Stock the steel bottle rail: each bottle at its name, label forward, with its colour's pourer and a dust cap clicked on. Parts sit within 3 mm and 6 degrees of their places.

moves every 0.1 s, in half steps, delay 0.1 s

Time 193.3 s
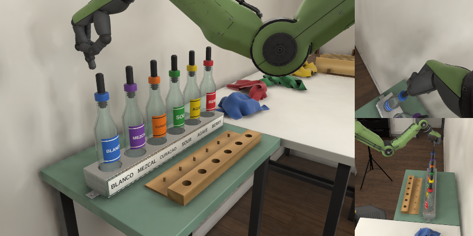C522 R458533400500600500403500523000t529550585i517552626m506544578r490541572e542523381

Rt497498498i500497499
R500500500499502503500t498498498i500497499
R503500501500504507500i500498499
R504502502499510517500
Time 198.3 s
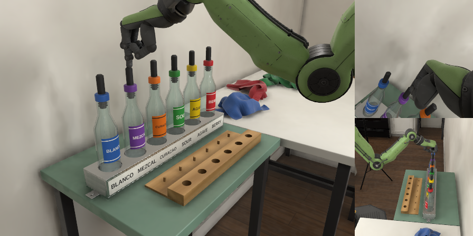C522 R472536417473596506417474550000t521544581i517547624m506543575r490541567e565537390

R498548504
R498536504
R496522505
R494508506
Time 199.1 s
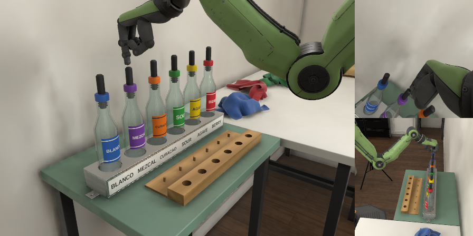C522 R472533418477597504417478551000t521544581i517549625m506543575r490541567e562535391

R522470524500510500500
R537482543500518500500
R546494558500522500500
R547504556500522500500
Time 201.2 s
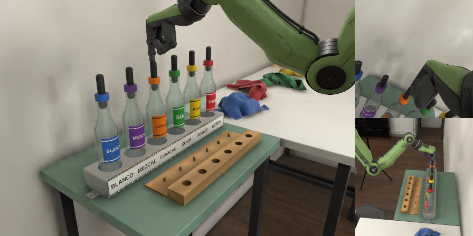C522 R484537432475596510428474565000t521544581i517550625m506543575r490541567e575537401

R500516504i500497499
R499502503497502492500i500498500
R499490503497502495500i500498500
R500480500499502498500i501494498
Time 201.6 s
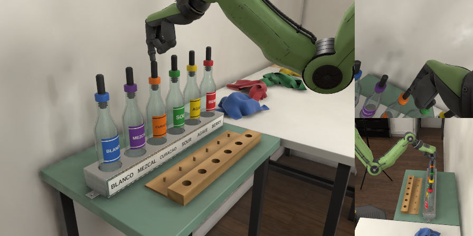C522 R484536433478597509428478566000t521544581i517549625m506543575r490541567e573536402

R503472501500502500500i500496499
R512470511500506500500i500501500
R520472525500512500500
R535484544500520500500i500502501
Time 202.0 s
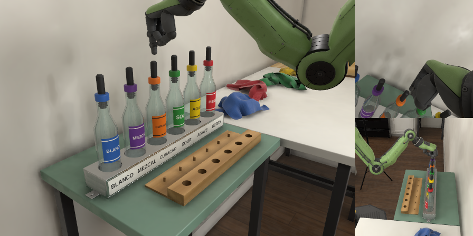C522 R486531434479597510431478569000t521543581i518545623m506543575r490541567e572534405

R546494558500526500500
R548502557500526500500
R540508545500520500500i499502501
R523516526500512500500
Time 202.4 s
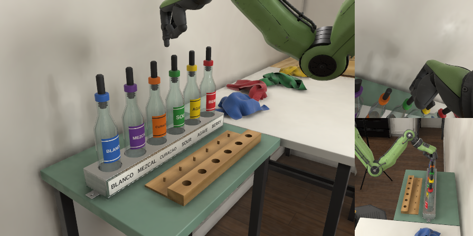C522 R495530445480597513444478580000t521544581i518547624m506543575r490541567e579531413

R510522512
R503522505
R501522502500498500500
R500522500
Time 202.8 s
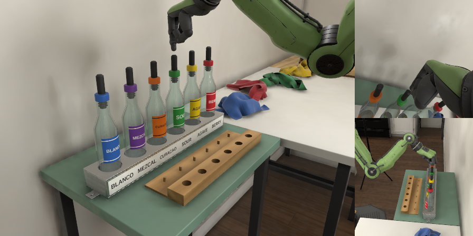C522 R497534448481597514446478581000t521544581i517548625m506543575r490541567e583532414

R502522499500498500500
R502522499i500499500
R502530499501498497500
R501538502500498496500
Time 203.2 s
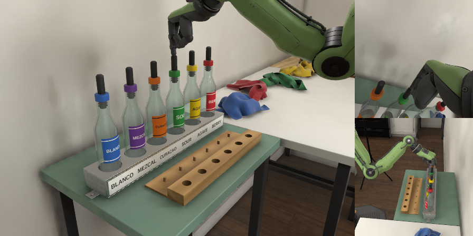C522 R497536448479597514445477580000t521544581i517549625m506543575r490541567e584533413

R502544503498498497500
hold
R503542505496500493500
hold
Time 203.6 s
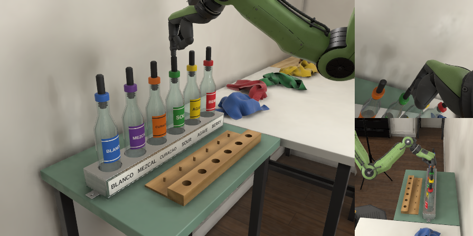C522 R497537447477596515444475579000t521544581i517548625m506543575r490541567e585533413

hold
R502528506496502493500
R502516506496504493500
R500502507
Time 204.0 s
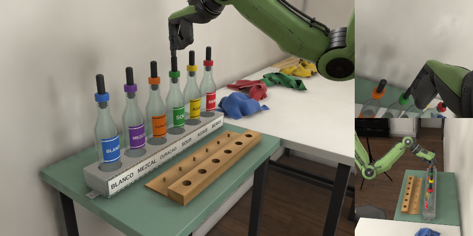C522 R497537447478597515444476580000t521544581i517548625m506543575r490541567e585533413

R500490504497504495500i500499500
R501480502499504498500
R503474501500504500500
R511470510500508500500i500501500
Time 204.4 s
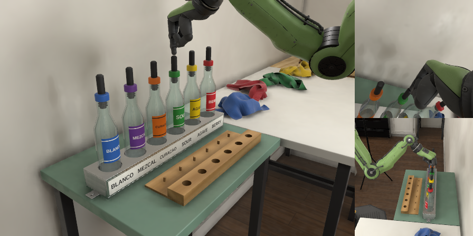C522 R497534448481597514446478581000t521544581i517547624m506543575r490541567e582532414

R520470525500514500500
R535482544500522500500
R545494557500528500500
R546504554500528500500
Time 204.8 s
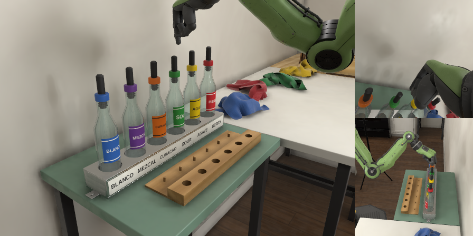C522 R502529455483597516457478587000t521544581i517547624m506543575r490541567e585527421

R538508545500522500500
R524514527500512500500
R510520512
R505524504
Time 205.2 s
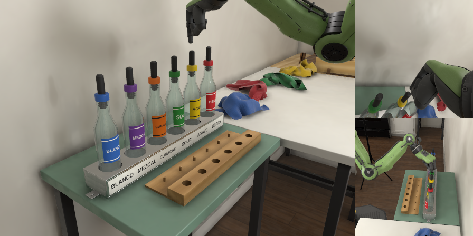C522 R509532463485597518469478592000t521544581i517547624m506543575r490541567e590526424

R503524501499498498500
R500520500500496500500
R500520500500496500500
R502522499i499503501
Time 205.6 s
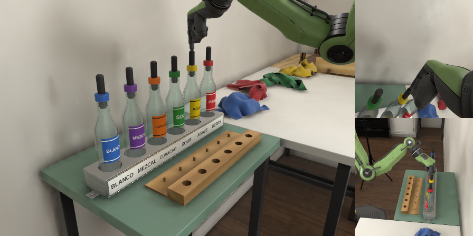C522 R509536463484597518468477592000t521544581i517548624m506543575r490541567e592526423

R502530499499498498500
R501536502i500502501
R502540503498498497500
Ri500499500
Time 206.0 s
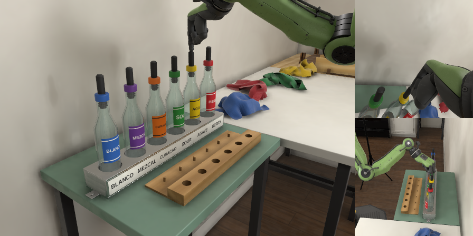C522 R509536462482597519466476591000t521544581i517552626m506543575r490541567e593527423

R500540507i501495498
Ri501493498
Ri501494498
R499538506
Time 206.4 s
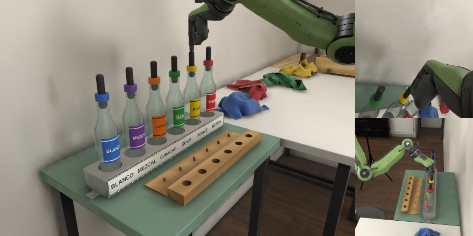C522 R509536462482596520466475590000t521544581i517550625m506543575r490541567e594527423

R499528506i501494498
R499518506494504494500i501493498
R499506506494506494500
R499494503
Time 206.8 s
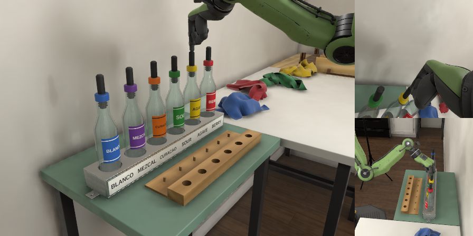C522 R509536463483597519467476591000t521544581i518546624m506543575r490541567e592527423

R498482501499504498500i501497499
R501472502500504500500
R512470511500510500500i500501500
R522472524500518500500i499502501
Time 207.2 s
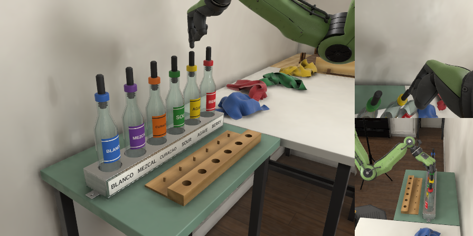C522 R510533464485597518470478593000t521543581i518543623m506543575r490541567e590525425

R538482545500528500500
R551494558500534500500
R550502556500532500500i500502501
R540508545500526500500
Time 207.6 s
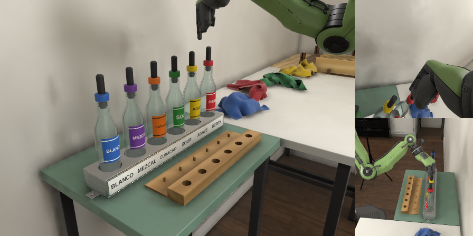C522 R518530473489597521490478597000t521543581i518545624m506543575r490541567e593520430

R526516526i500502501
R512520511
R505522504
R503522501500498500500
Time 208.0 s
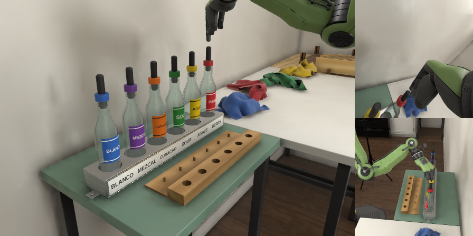C522 R522533479491597522498478598000t521544581i518547624m506543575r490541567e596519431

R502522499500496500500
R499520498
R502520499500498500500i499501500
R502526499499498498500
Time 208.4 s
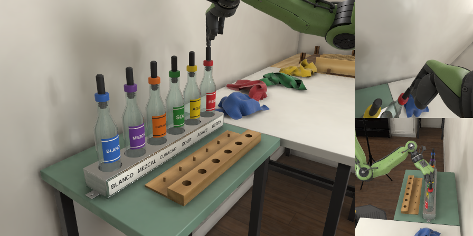C522 R522536479490597522496477597000t521544581i518547624m506543575r490541567e598520430

R501534502498496497500i499502501
R499536503i500501500
R502538503i500499500
R502538503496500498500i500499500
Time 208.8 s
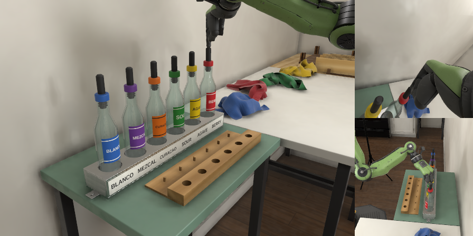C522 R522536478489597523494476597000t521544581i517551626m506543575r490541567e599520430

R502538506i501495498
Ri501495499
R502534506i500497499
R500526504494504494500i500498499
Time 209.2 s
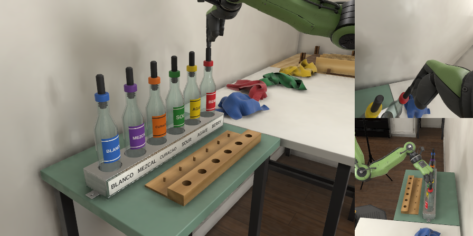C522 R522536478488596524494475597000t521544581i517550625m506543575r490541567e599520430

R499516506i501495498
R499506506495506496500i501494498
R500494504496506498500
R500484500i500499500
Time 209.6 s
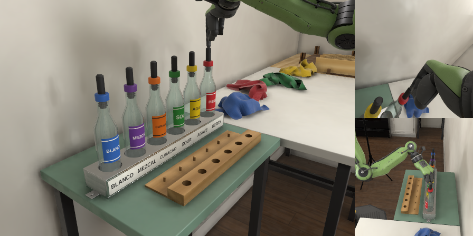C522 R522536479491597522496478597000t521544581i517547624m506543575r490541567e597520431

R501474494500504500500i500499500
R512474485501506502500i500501500
R527482476503508501500i500501500
R548498460504508500500
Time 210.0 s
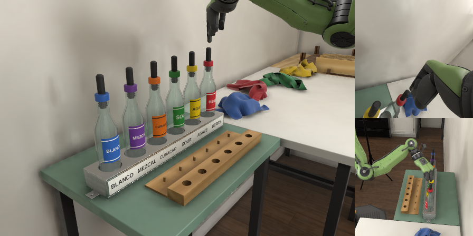C522 R524532477491597523500477597000t521544581i518545624m506543575r490541567e598518432

R563510446507506500500i500502501
R570518439507504500500
R567520441504506500500
R549528457494514499500i499501500
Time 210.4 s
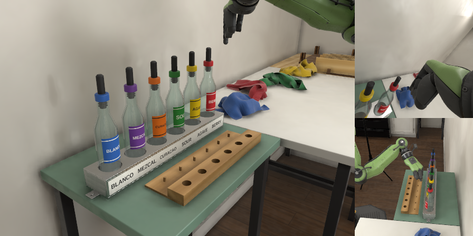C522 R537534466492596528504472596000t521544581i518547624m506543575r490541567e613516433

R527534476490518499500
R511534488490512499500
R504528495
R502516499i500502501
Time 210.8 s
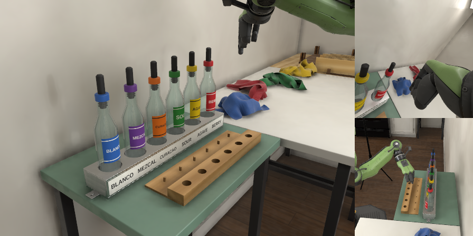C522 R543540461495597523513477597000t521543581i518545624m506543575r490541567e615519430

hold
R500500500500500500500
hold
hold
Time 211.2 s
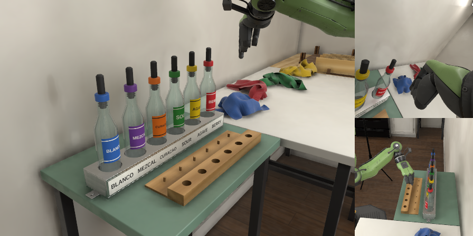C522 R543541461495597523513478597000t521544581i518547624m506543575r490541567e615519430

hold
Rt500501502i499504501
Rt499499517i498518504m500501511r500499504
Rt496481538i498537504m499514534r500501525
Rt495458540i502547501m498537546r498527550
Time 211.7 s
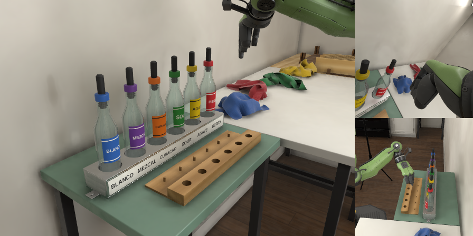C522 R543541461495597523513478597000t521544592i516558627m506543583r490539570e615519430

Rt495449522i505540496m498557535r497556548
Rt498465505i504522496m499548515r497557526
Rt499483498i503510497r500539504
Rt500493498i501503499m500509499r501518498
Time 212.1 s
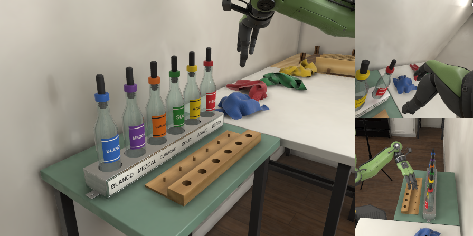C522 R543541461495597523513478597095t515492624i520604625m504601626r487595624e615519430

hold
hold
hold
hold
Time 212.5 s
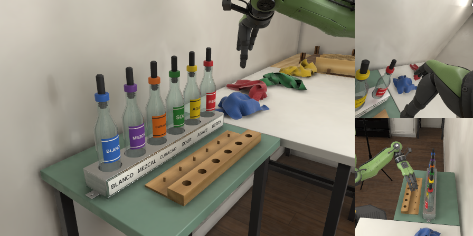C522 R543541461495597523513478597096t515488623i521604625m504606625r488607622e615519430

hold
hold
hold
hold
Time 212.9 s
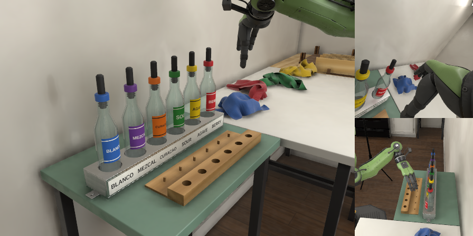C522 R543541461495597523513478597096t515488623i521604625m504606625r488607622e615519430

hold
hold
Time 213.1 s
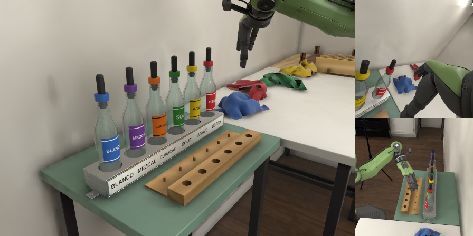C522 R543541461495597523513478597096t515488623i521604625m504606625r488607622e615519430

hold
hold
hold
hold
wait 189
done
